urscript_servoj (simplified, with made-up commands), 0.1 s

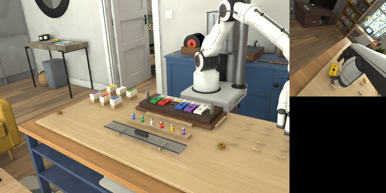R joints -55 32 81 -48 49 47, 542 557 889, 0 -1 -100, 96 27 0, 45, tips 21 21 177, 22 112 178, 8 62 106, -14 57 93, -30 55 85. Torso joints 407. Base. Camera 1372 619 1358, -71 -60 -37, -62 78 -7
servoj([-0.9516, 0.5626, 1.4094, -0.8372, 0.8605, 0.8246])
rq_move(172)
set_thumb([0.021, 0.021, 0.177])
set_index([0.022, 0.112, 0.178])
set_middle([0.008, 0.062, 0.106])
set_ring([-0.014, 0.057, 0.093])
set_little([-0.030, 0.055, 0.085])
set_torso([0.407])
set_base([0.000, 0.000, 0.0000])

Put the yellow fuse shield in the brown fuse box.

servoj([-0.9422, 0.5564, 1.4361, -0.7988, 0.8059, 0.7922])
rq_move(171)
